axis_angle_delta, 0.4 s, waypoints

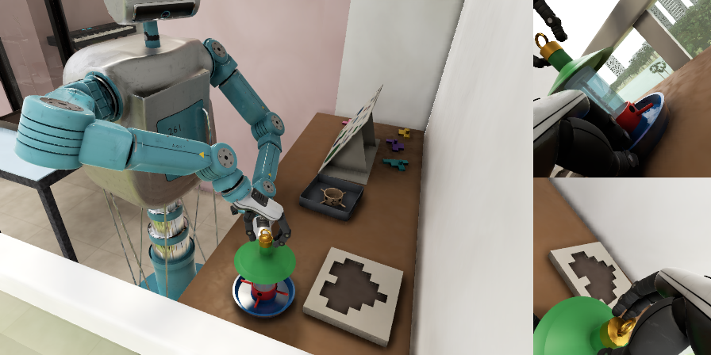R 492 -177 198, 0 -1 -100, 95 31 0, 40, tips 15 19 124, 24 74 125, 6 74 125. L 451 -113 22, 28 -41 -87, -49 72 -50, 0, tips 15 -41 124, 20 -55 126, 4 -57 124. Base. Camera 767 -711 757, -38 74 -55, 88 47 3

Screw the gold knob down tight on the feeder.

right position: 0.2 0.0 -0.1; rotation: 0.02 0.01 1.00 28.0; gripper: 4.0; thumb: 0.0 -0.1 0.0; index: 0.0 -0.1 0.0; middle: 0.0 0.0 0.0
left position: 0.0 0.0 0.0; gripper: 0.0; thumb: 0.3 -2.1 -0.9; index: 0.0 1.6 -0.7; middle: 0.0 0.6 -0.3
base: 0.0 0.0 0.0
